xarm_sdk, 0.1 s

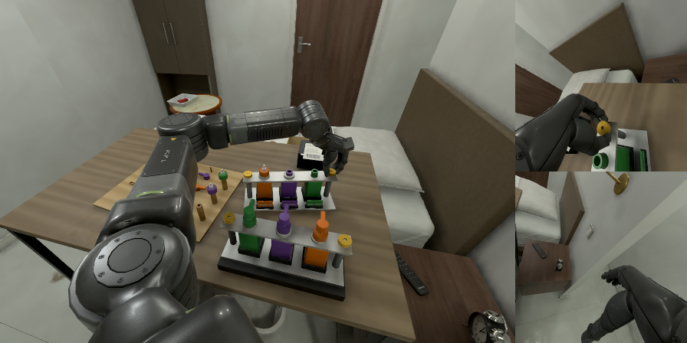R 364 -334 1191, 0 0 -100, 100 0 0, 96, tips 15 -12 123, 21 106 124, 4 106 125, -13 107 122, -28 104 102. L 550 370 972, -1 1 -100, -100 7 1, 20, tips 16 -29 124, 24 -64 126, 6 -66 126, -10 -40 60, -21 -39 55. Base. Head 54 37. Camera 62 71 1397, 44 65 -62, 81 -59 -3
right.set_servo_cartesian([364.3, -334.3, 1191.1, -179.9, -0.1, 90.0])
right.set_gripper_position(850)
right.move_thumb(15.0, -12.1, 123.1)
right.move_index(21.1, 105.7, 124.2)
right.move_middle(4.0, 106.3, 125.3)
right.move_ring(-12.5, 106.7, 121.6)
right.move_little(-28.1, 104.4, 102.2)
left.set_servo_cartesian([549.6, 370.1, 971.5, 179.6, 0.3, -94.0])
left.set_gripper_position(180)
left.move_thumb(15.7, -29.5, 124.4)
left.move_index(24.2, -64.1, 125.8)
left.move_middle(6.1, -65.6, 125.7)
left.move_ring(-9.6, -40.0, 60.3)
left.move_little(-20.9, -39.2, 54.8)
base.move(0.0, 0.0, 0.0)
head.move(54.0, 37.1)

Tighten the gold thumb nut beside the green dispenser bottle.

right.set_servo_cartesian([364.3, -334.3, 1190.8, -179.8, -0.2, 90.0])
right.move_thumb(14.9, -12.0, 123.1)
left.set_servo_cartesian([550.5, 370.9, 971.8, 180.0, -0.1, -116.2])
left.set_gripper_position(47)
left.move_thumb(15.3, -35.9, 122.7)
left.move_index(23.7, -59.7, 124.4)
left.move_middle(6.1, -61.5, 123.6)
left.move_ring(-9.6, -41.0, 58.7)
left.move_little(-20.8, -40.2, 53.1)
base.move(-0.1, 0.0, 0.0)
